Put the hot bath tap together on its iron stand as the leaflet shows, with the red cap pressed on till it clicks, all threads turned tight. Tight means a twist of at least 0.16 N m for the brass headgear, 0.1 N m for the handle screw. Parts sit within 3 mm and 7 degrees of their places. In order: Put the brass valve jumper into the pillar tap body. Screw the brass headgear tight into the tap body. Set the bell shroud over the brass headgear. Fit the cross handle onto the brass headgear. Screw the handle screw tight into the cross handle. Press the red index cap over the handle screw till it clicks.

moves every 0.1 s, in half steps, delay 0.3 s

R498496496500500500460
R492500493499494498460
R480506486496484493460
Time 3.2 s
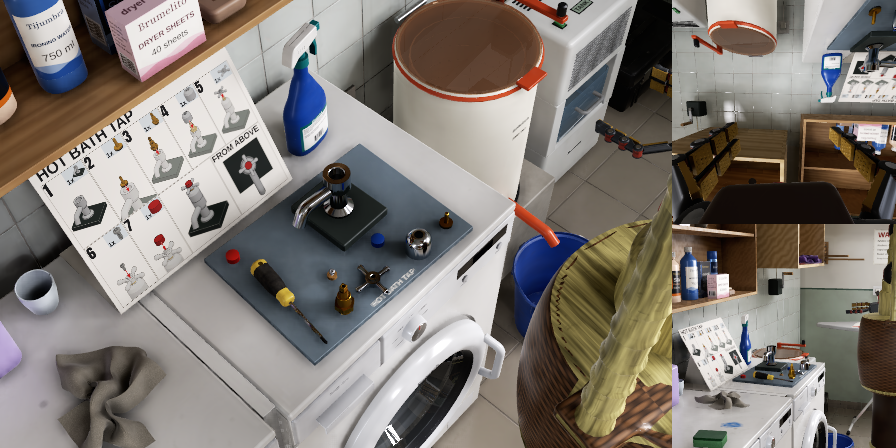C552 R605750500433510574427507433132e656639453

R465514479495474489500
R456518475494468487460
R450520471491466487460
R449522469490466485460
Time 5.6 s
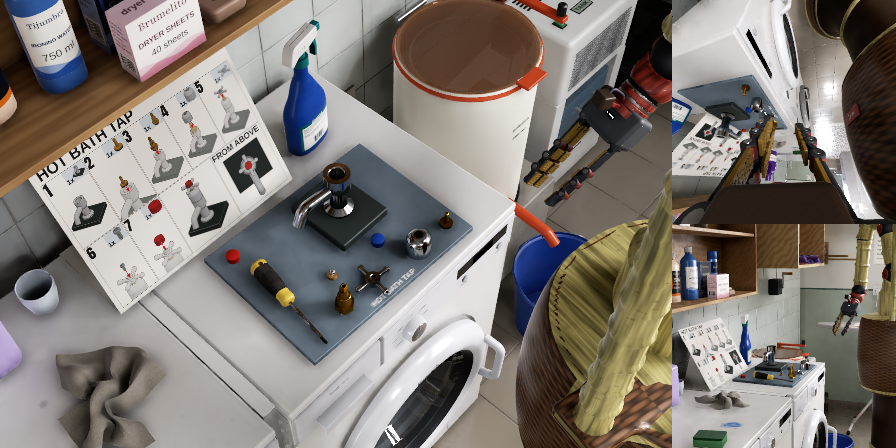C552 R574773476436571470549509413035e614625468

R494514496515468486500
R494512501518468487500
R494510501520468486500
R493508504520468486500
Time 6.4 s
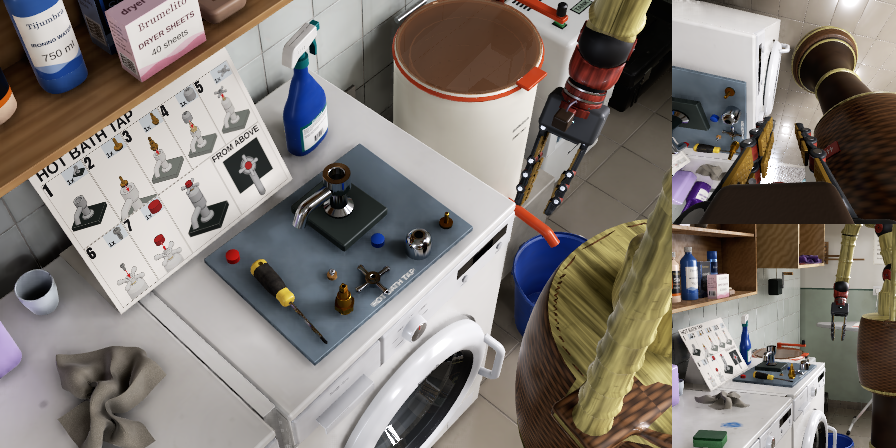C552 R571780476473590466587507450035e594620465

R481508516522468494500
R477508516522468496500
R474506519522470496500
R474504519522470496500
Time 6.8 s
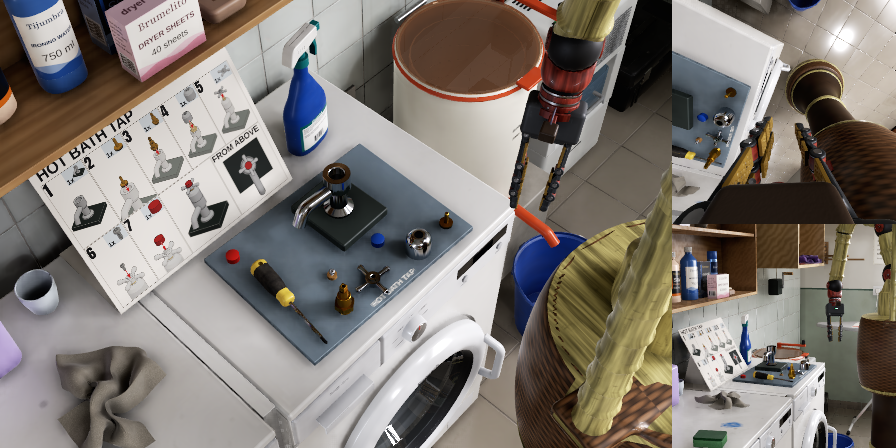C552 R568783479487596476596505472035e586618461

R476502519523468497500
R475500517525468497500
R464498518524470499500
R444498523523470502500
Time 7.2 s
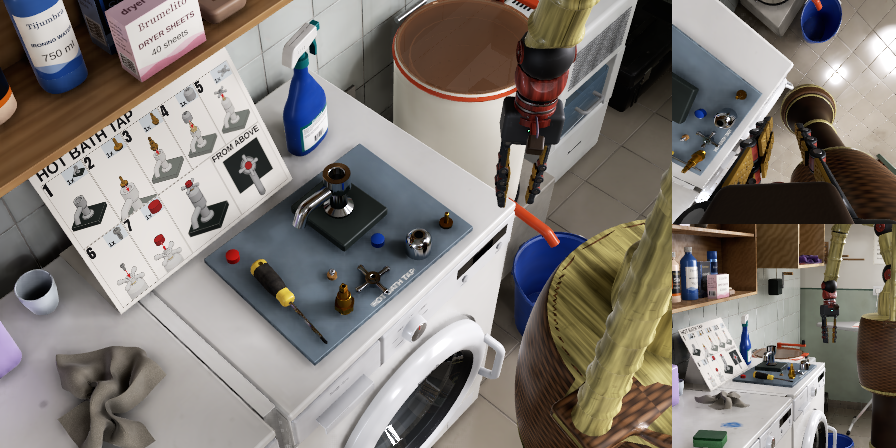C552 R563784483494599487600505492035e579618458

R430498525522468505500
R421500525523468506500
R432508520521472507500
R453520512519476506500
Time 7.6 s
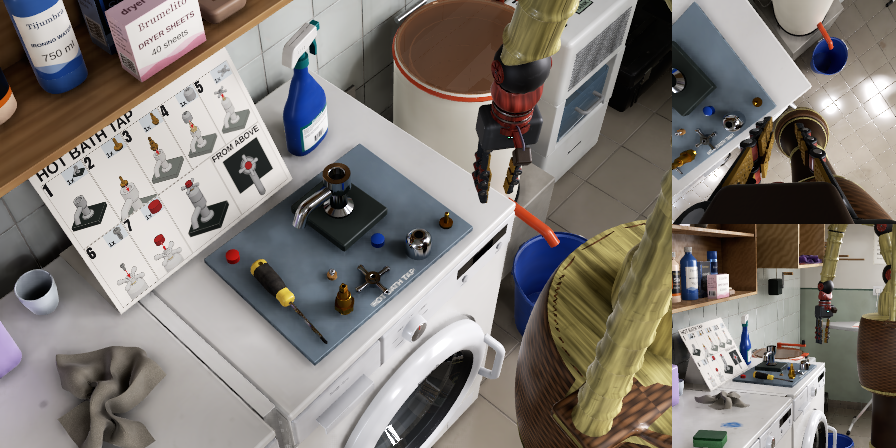C552 R555785487496600503599503516035e572617454

R468528507516478505500
R479536503518478505500
R489546501518480505500
R497552499513482505500
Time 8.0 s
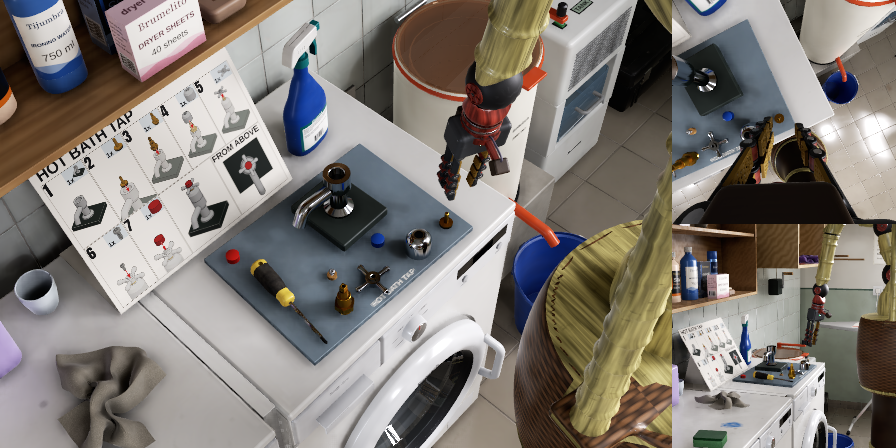C552 R539788492489598517592503539035e565620452

R500544500512484505500
R504532498508488503500
R505516497505494502500
hold
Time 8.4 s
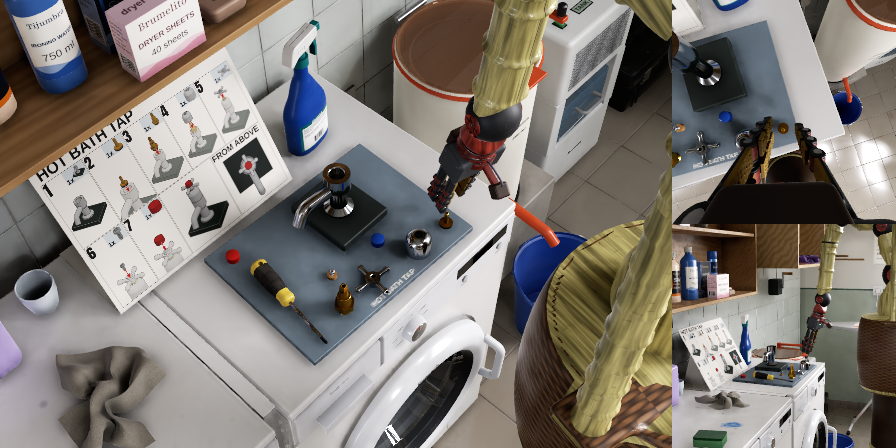C552 R536798493483595526586501552035e561629455

hold
hold
hold
hold
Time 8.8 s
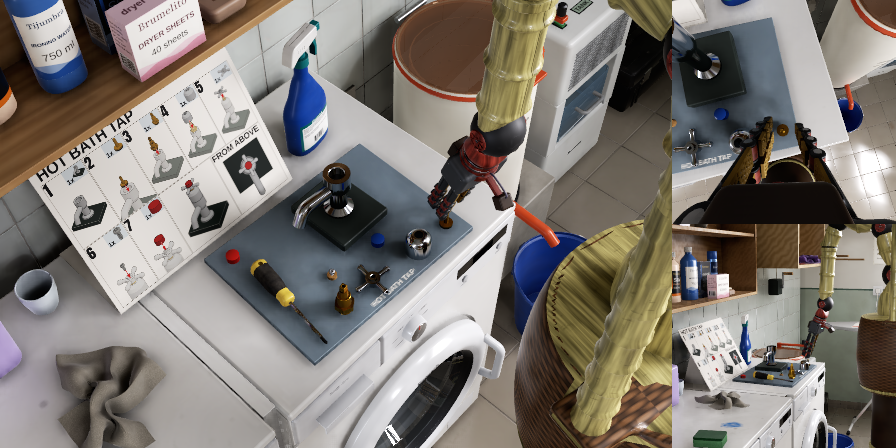C552 R536801492481594529583500555035e560634457

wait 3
R504494500
R504492500
hold
R504496498
hold
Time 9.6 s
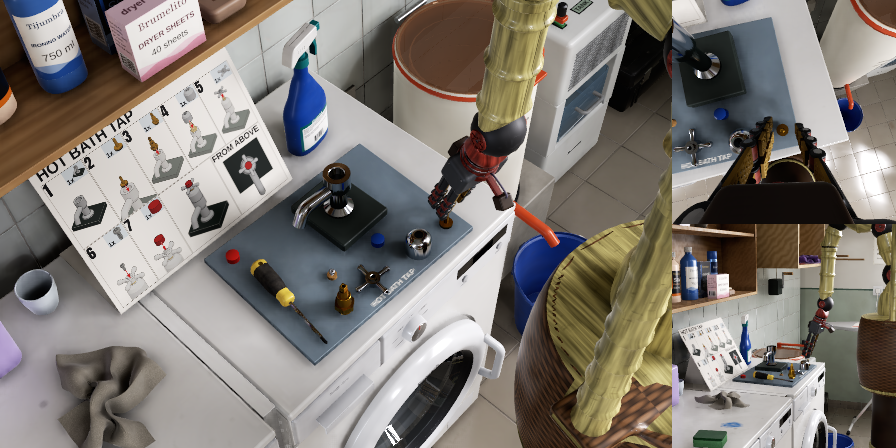C552 R536801492481594529583500555035e560633457

hold
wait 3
R496512500
R488526499
R492532497
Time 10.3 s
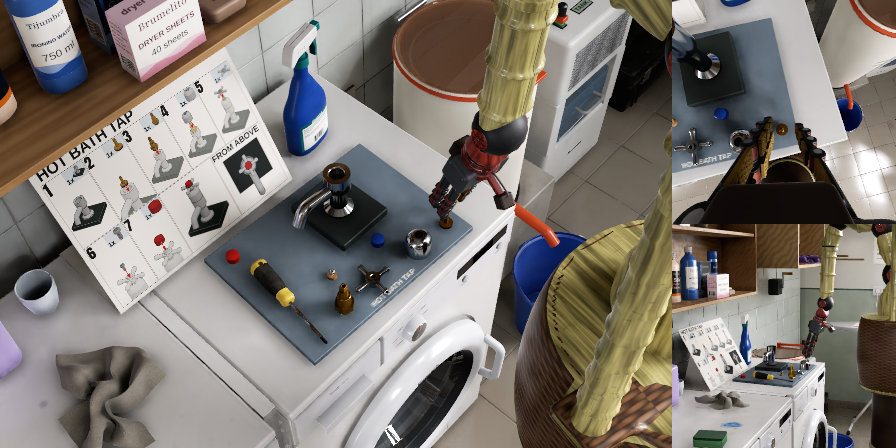C552 R537801492481594529583500555035e560633457

R497524499
R504514498
hold
hold
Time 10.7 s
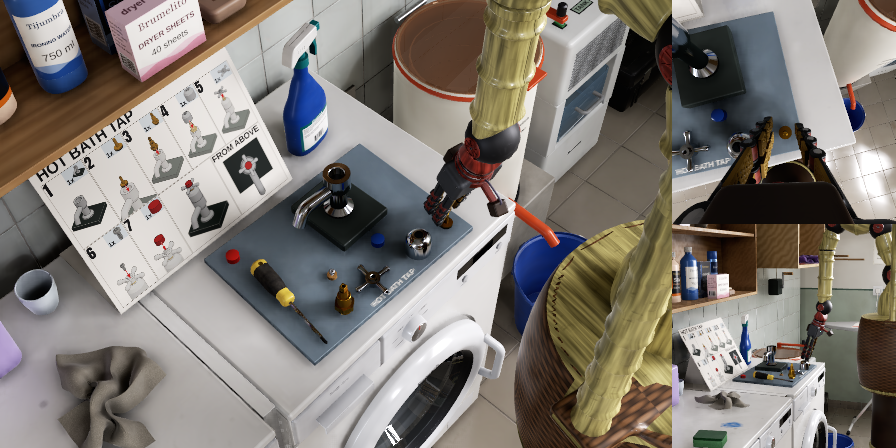C552 R535806492482594528583500555035e557637459

hold
hold
hold
hold
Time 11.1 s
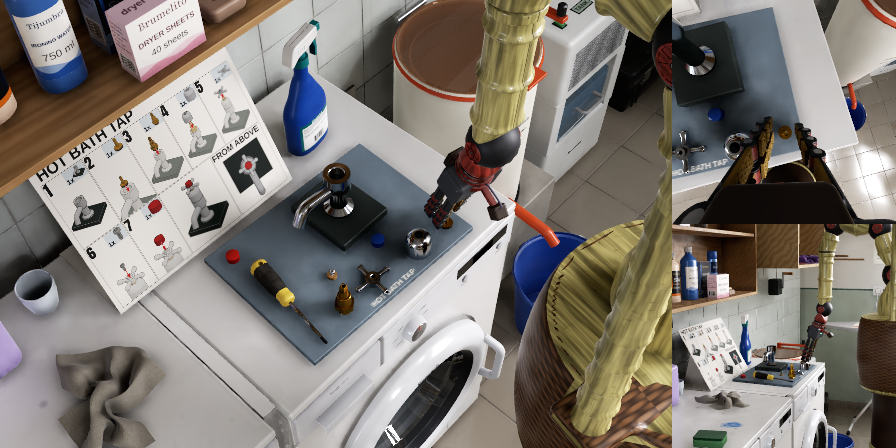C552 R535807492481594529583500555035e557639460

R501498502
hold
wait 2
R505496497
R508496498
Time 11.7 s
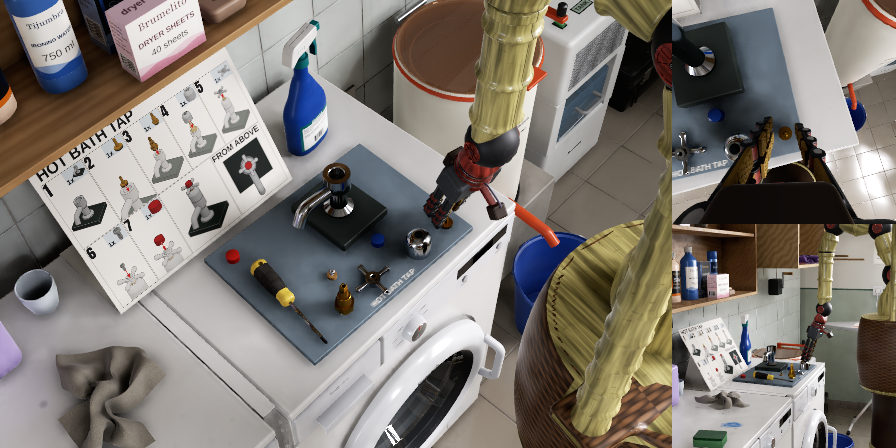C552 R535808493481594529583500555035e557640460

hold
hold
hold
R502498499500500500465
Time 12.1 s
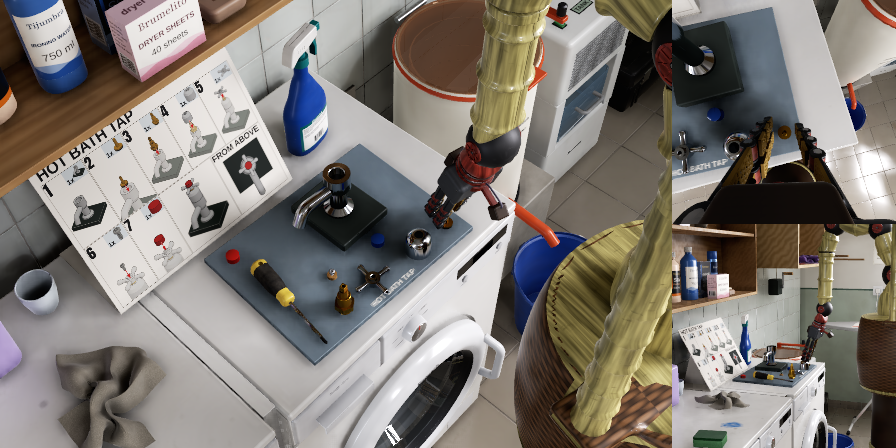C552 R535807492481594529583500555035e557639460

hold
hold
hold
hold
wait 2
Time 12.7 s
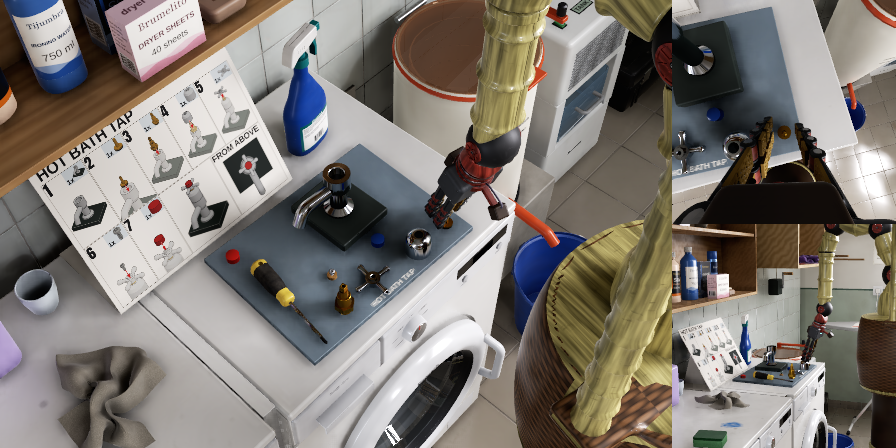C552 R535808492481594529583500555035e557640460

hold
hold
hold
hold
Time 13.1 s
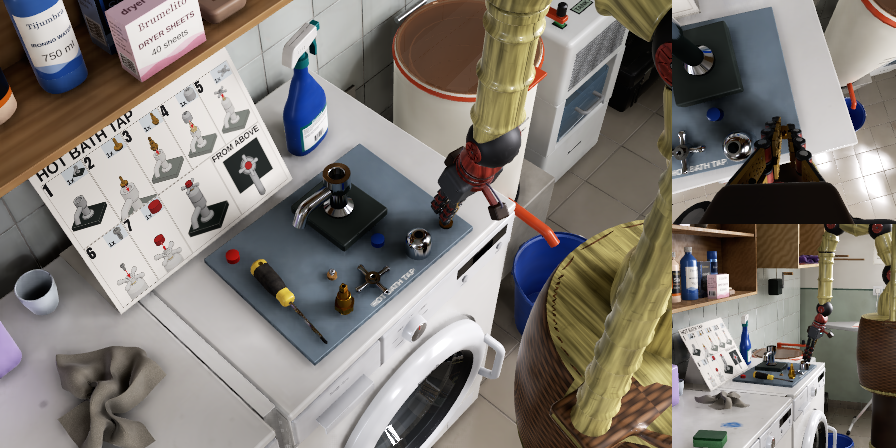C552 R535808492481594529583500555008e557640460

hold
R502482499
R502454499
R494426501500498500500
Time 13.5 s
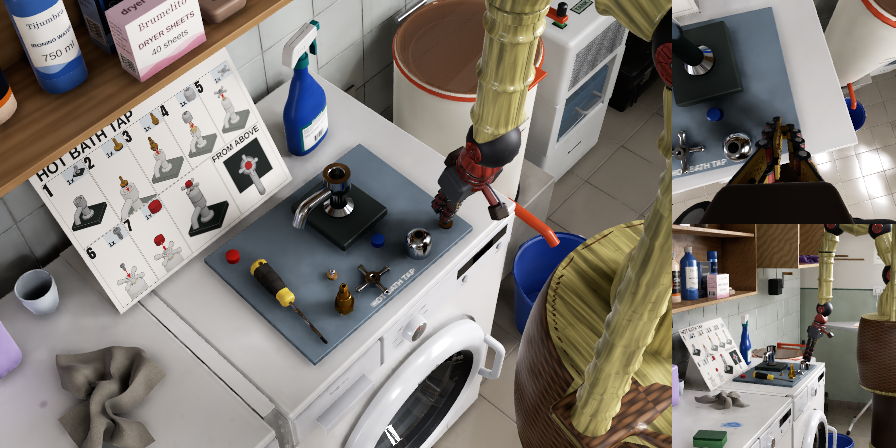C552 R535808492481594529583500555007e557640460

R481412503500494500500
R462412505500492500500
R442420509498490501500
R424434513497488499500
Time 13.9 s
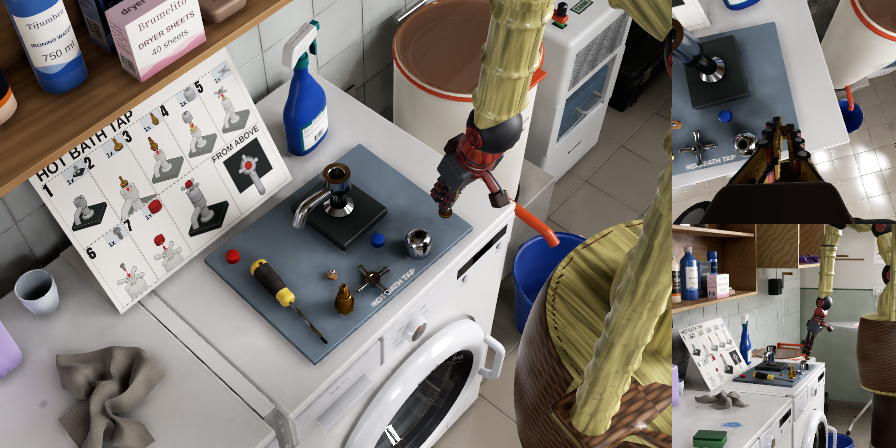C552 R534797493481594529583500556007e560632456

R410448517500486500500
R402460515500484500500
R401462511500486500500
R402462510501488502500
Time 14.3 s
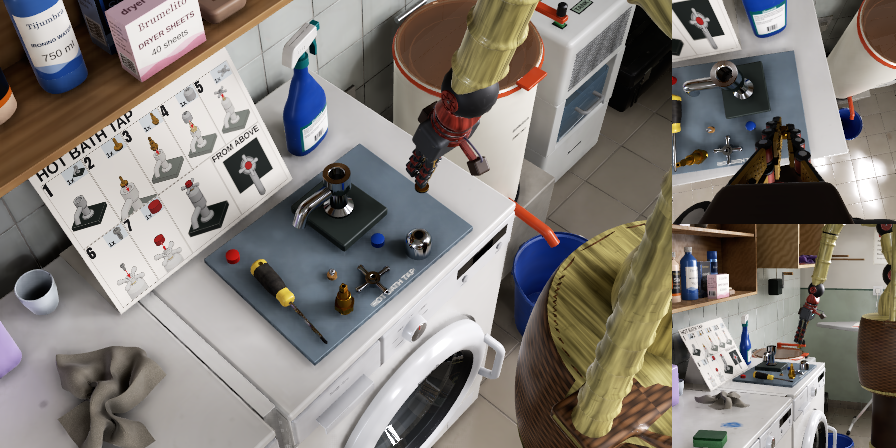C552 R521782495479594527578500562007e561621446

R402462510501488502500
R410470508501488502500
R422480509501490502500
R445500507
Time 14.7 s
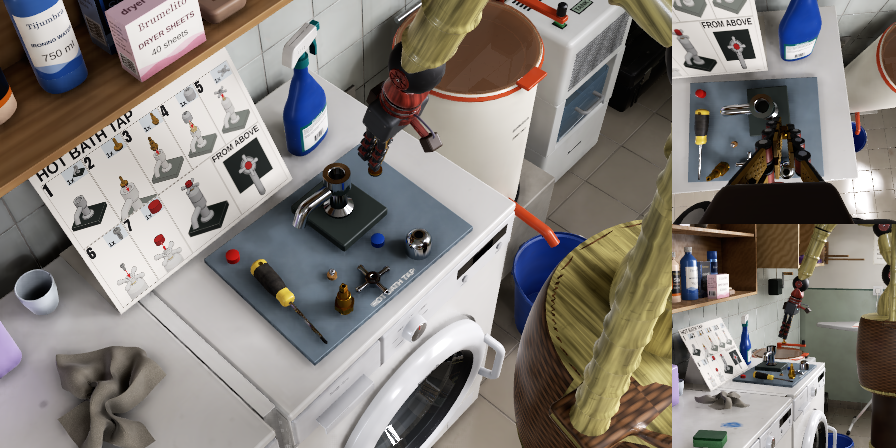C552 R501775498477594524572500570007e555619444

R475518503
R496522500501498502500
hold
hold
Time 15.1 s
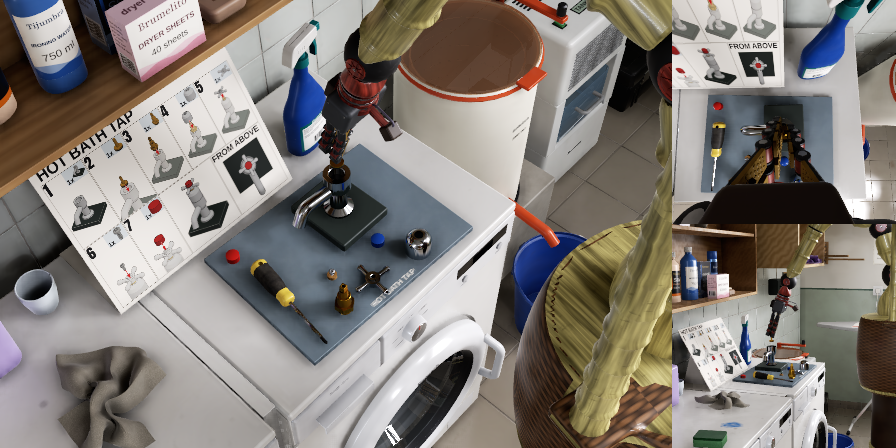C552 R485773500476594523568499573007e548621443

hold
hold
R502498499
hold
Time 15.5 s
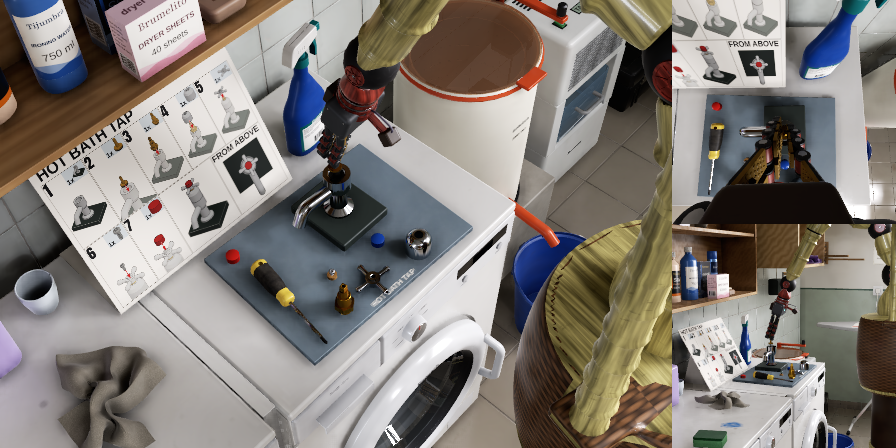C552 R485775500475594523567500574007e547624444

R505498497
R507500496
R507504496
R504506498
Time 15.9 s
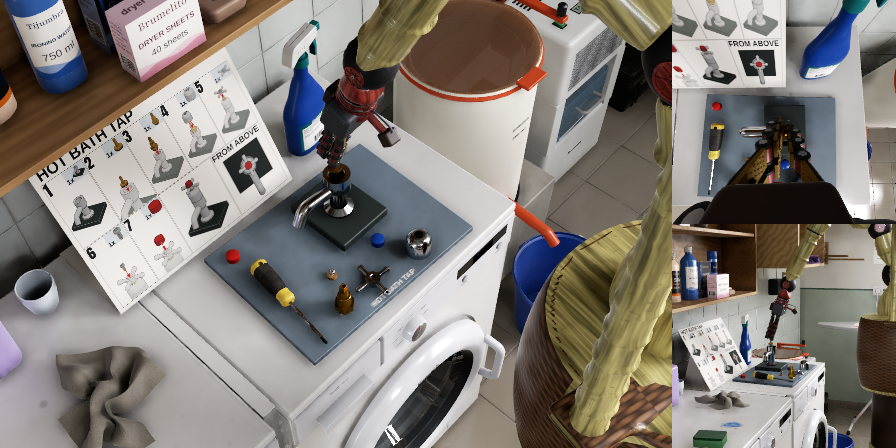C552 R485776500475594523567500574007e547624445

R502508499
R503508501
R504508500
R504508498
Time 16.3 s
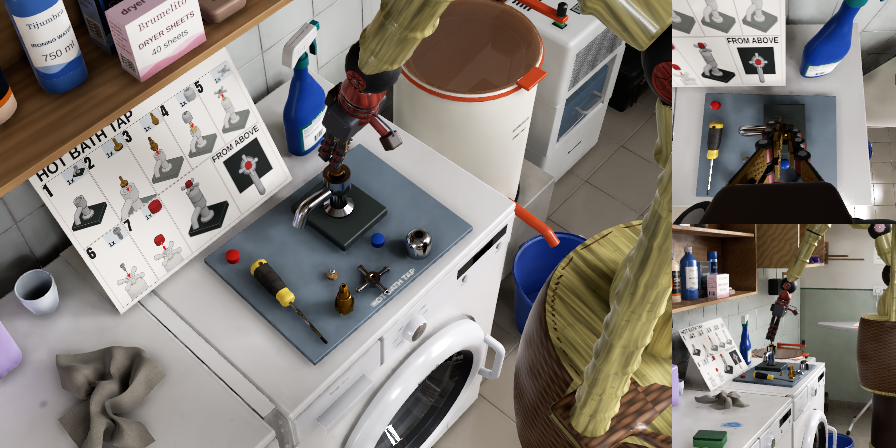C552 R486777500475594523567500574007e546624445

R504508498
R504508498
R502508499
R502508499
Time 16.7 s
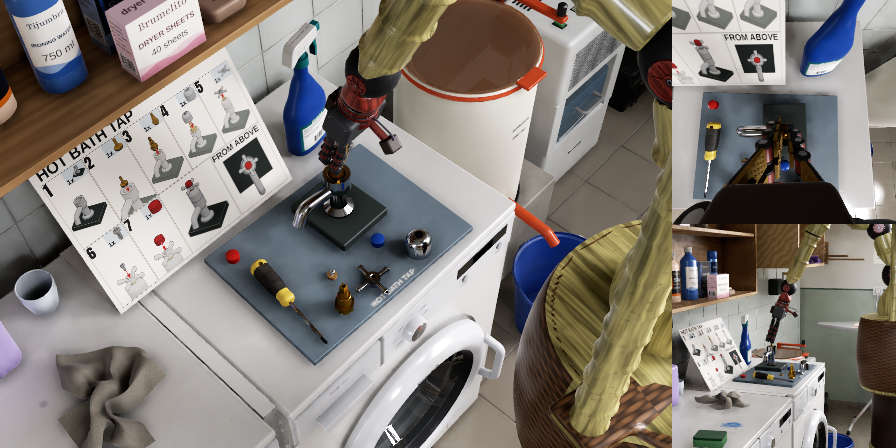C552 R486780500475594523567500574007e545626446

R504508498
R504506500
R504502500
R504496498
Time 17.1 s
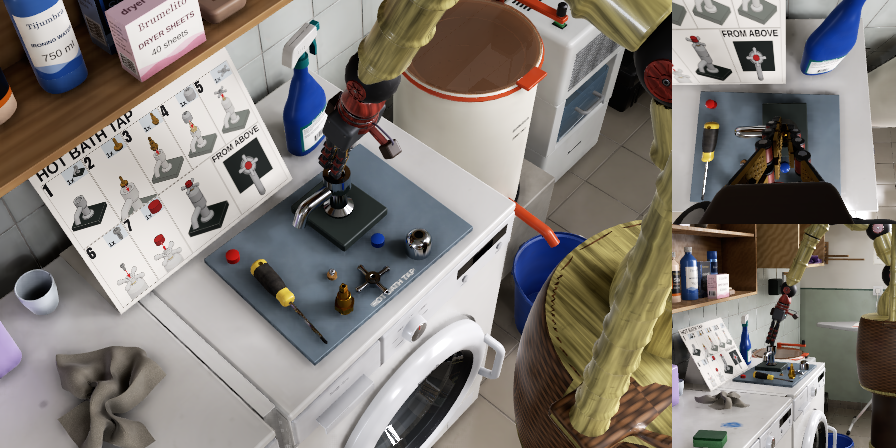C552 R485782500475594523567500574007e544628447

hold
hold
hold
hold
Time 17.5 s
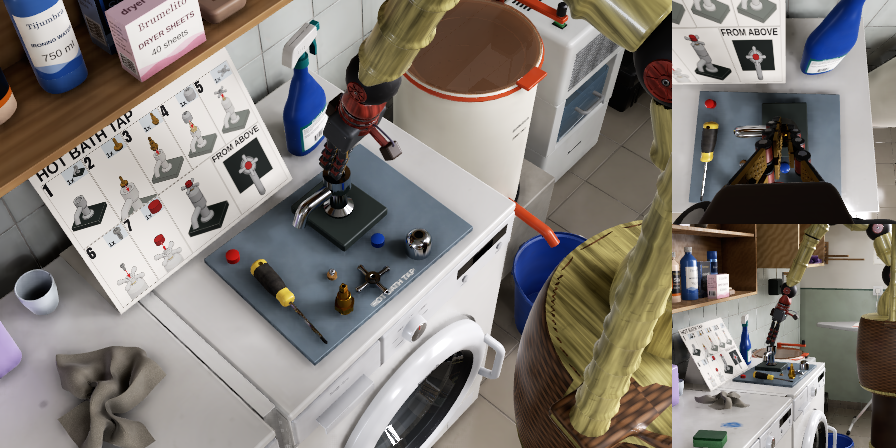C552 R486783500475594523567500574007e544628447

hold
R503496501500500500533
R503494501
hold
R504492498
R503474496499496498500
R503452496501490497500
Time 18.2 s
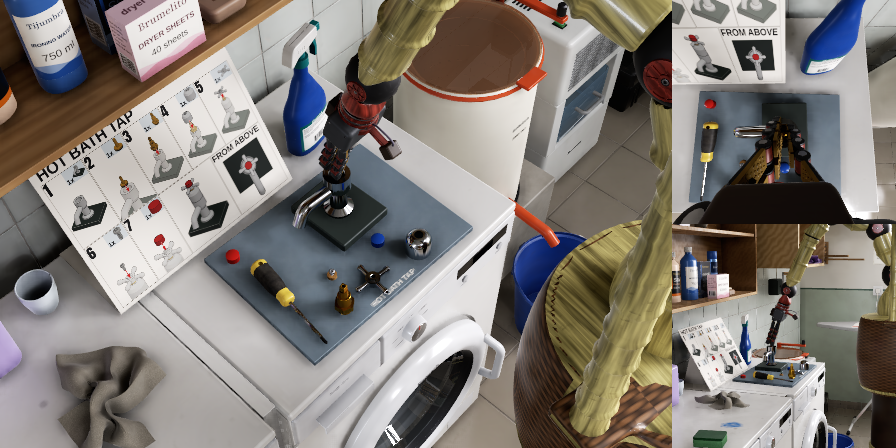C552 R486783500475594523567500574008e544628447

R502452490502480495500
R505468482502472490500
R504484476503466487500
R502494472504464489500
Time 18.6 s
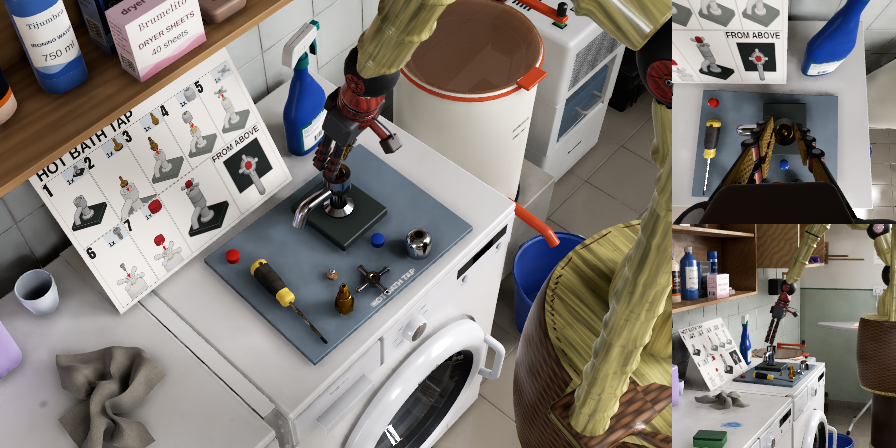C552 R485778500475594523565499576038e546625445

R503502465504464489500
R505504464502464490500
R507506463502464490500
R507506465502464490500
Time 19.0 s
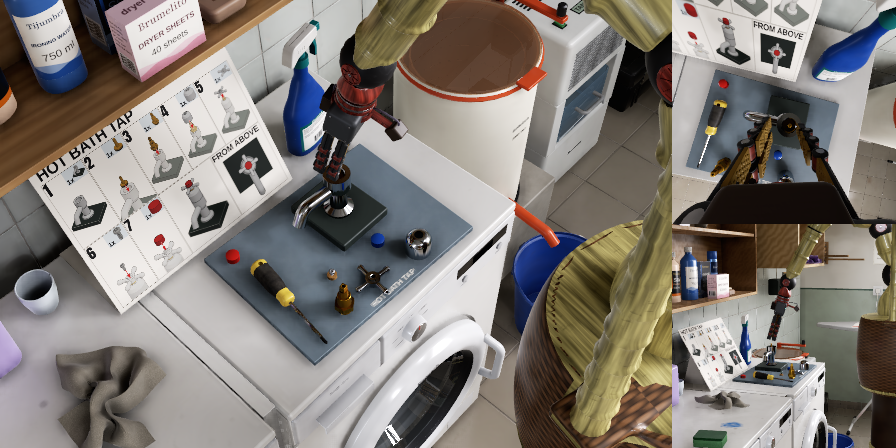C552 R486774496478595520548493587040e547622442

R505506464503464492500
R504504467503464492500
R504504467502464490500
R505504469500464491500
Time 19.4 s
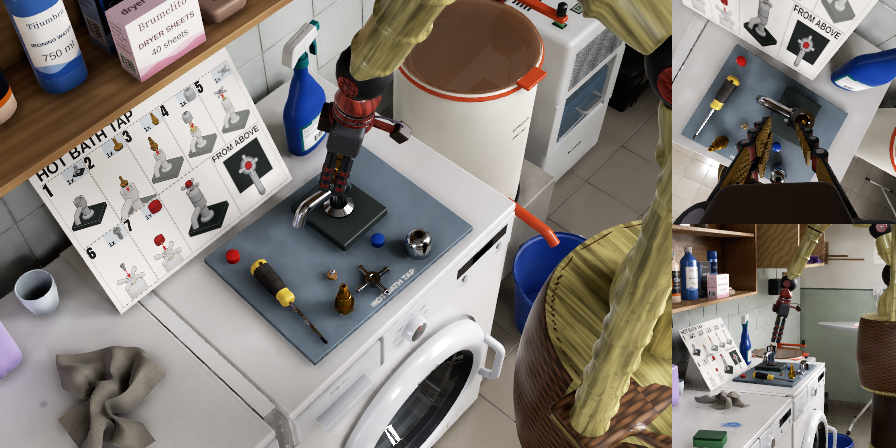C552 R486776487481597516520488597040e545622440

R504506467501462493500
R506506468501462493500
R506504468501464493500
R505504469501464493500
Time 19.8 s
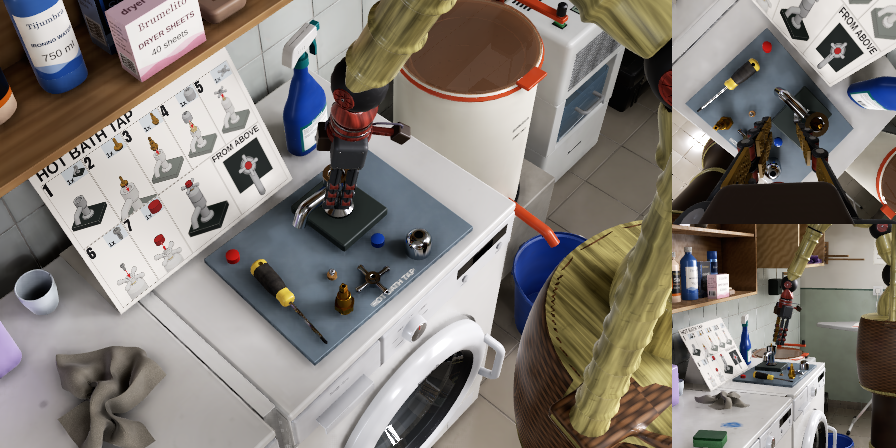C552 R486778481483598513492486599040e544622438

R503504470501464493500
R503504470501464493500
R505504469499464494500
R506506466499462494500
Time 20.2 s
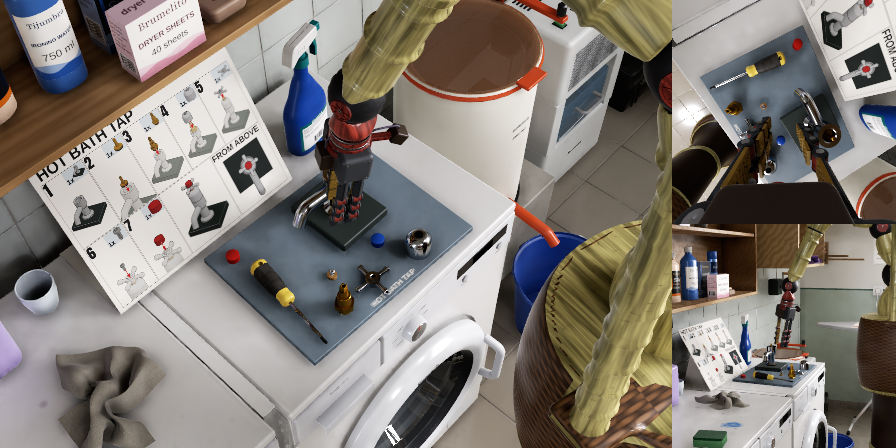C552 R487780474486598510465486593040e542622436

R505504469499462494500
R505504469499464494500
R505504469499464494500
R504506467499464494500
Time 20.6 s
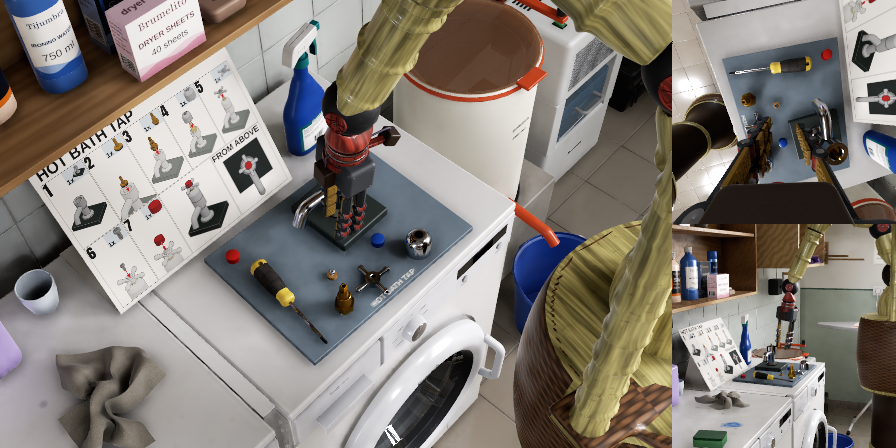C552 R487781467489599507441488580040e541623434

R504504467499462494500
R504504467499462494500
R506506466498464496500
R506506466498464496500
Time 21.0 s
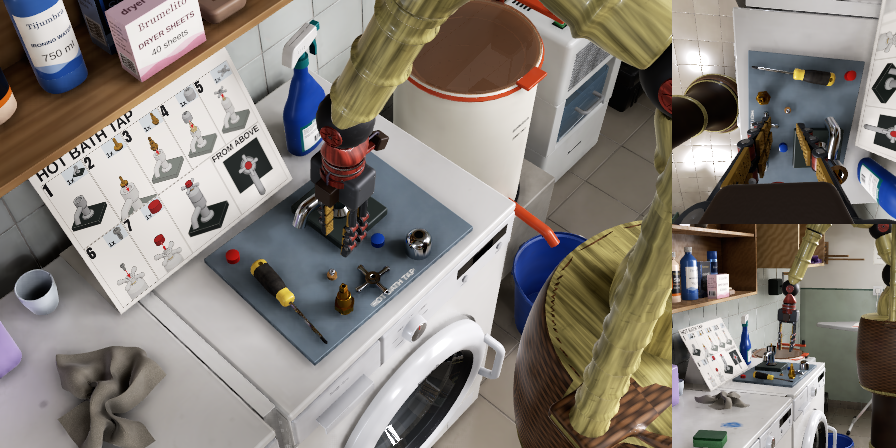C552 R487783461492600504421492561040e538623432

R506508466497462495500
R505512469497462495500
R504518476498466496500
R503522483498472496500
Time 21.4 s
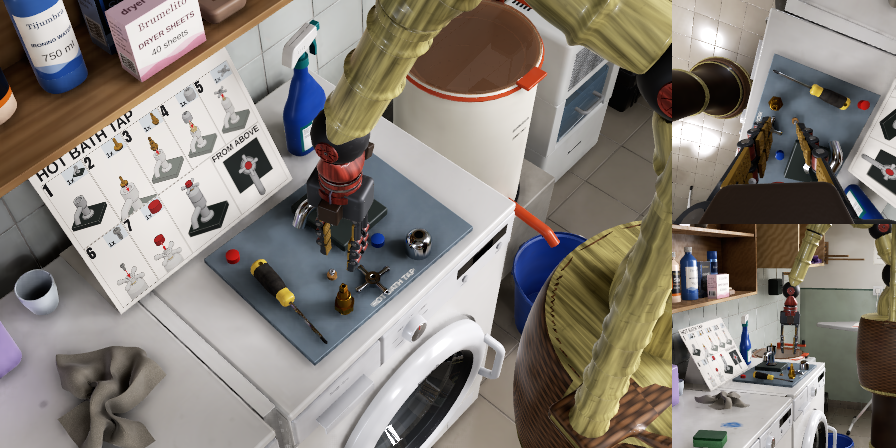C552 R488785455495600502409495541040e536624429

R505524491498480496500
R505524496497488499500
R504514498
hold
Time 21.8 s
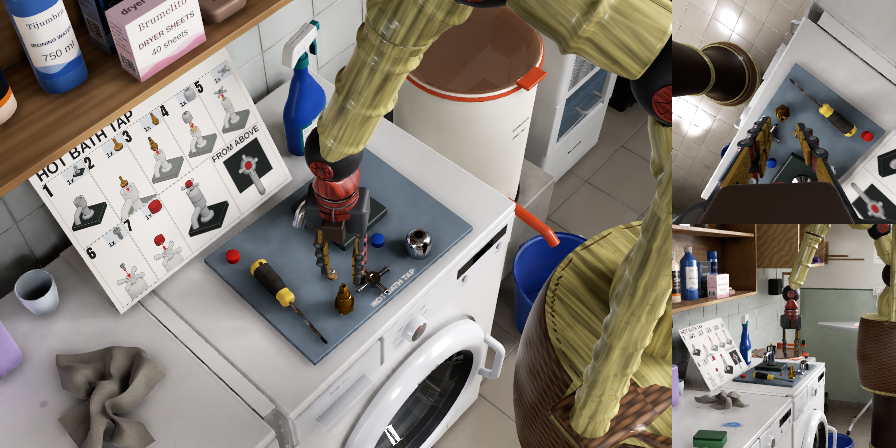C552 R488789449499600500401499514040e533627428

hold
hold
hold
hold
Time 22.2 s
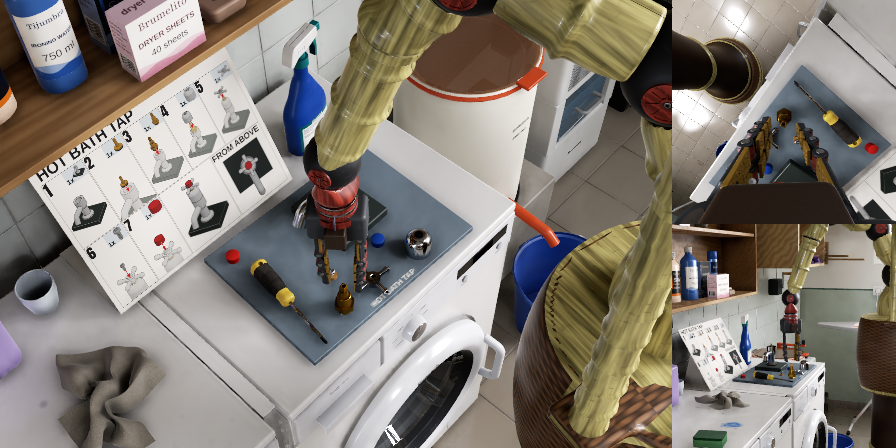C552 R488793448500600499400500508040e531630429

R501516497
R502536495
R504554494
R503556496
